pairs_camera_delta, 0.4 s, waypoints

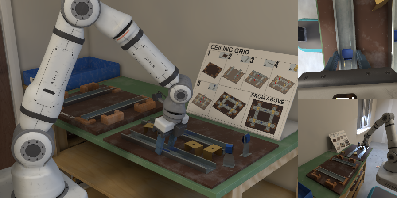R 51 156 1360, -18 83 52, 71 -25 65, 47. Camera 1471, -3 -94 -33

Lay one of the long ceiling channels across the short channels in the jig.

position x=-2 y=-20 z=-6 grip=-10
